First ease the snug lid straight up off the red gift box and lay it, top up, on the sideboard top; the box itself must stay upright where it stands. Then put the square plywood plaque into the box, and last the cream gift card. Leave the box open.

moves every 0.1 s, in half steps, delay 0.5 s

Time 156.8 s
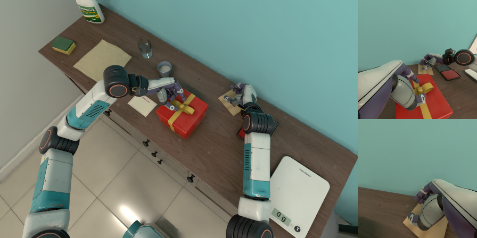C567 R547675351449571548562492578035t515522622i521572623m504572623r488573620l473573607e543655228 L497652329553574458438499421013t515475622i515430623m507464587r492469578l481468571e393659297

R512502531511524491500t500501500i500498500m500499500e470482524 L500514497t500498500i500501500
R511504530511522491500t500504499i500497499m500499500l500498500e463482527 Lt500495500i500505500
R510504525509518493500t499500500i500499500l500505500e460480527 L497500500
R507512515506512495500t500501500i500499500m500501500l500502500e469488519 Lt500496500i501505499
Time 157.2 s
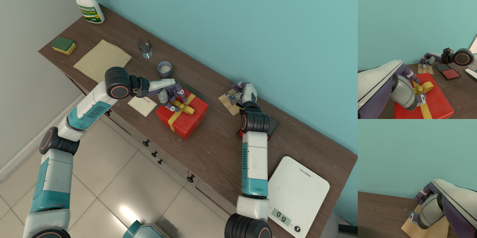C567 R549675354455571555568487573027t515527622i521568623m504569623r488568620l473567608e542654229 L497654329553574458438500421013t515475622i515430623m507464587r492469578l481468571e393660296

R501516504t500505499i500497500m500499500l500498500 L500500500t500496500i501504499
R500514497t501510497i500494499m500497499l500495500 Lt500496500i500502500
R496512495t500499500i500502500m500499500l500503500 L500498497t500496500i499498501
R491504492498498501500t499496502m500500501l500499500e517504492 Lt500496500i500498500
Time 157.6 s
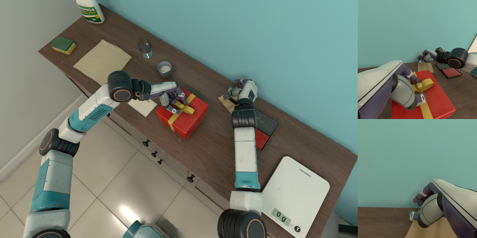C567 R553676362470568567578477558020t516530622i521564623m504566623r488564620l473569608e536650234 L498657329553574458438500421010t515473622i515432623m507464587r492469578l481468571e393661295

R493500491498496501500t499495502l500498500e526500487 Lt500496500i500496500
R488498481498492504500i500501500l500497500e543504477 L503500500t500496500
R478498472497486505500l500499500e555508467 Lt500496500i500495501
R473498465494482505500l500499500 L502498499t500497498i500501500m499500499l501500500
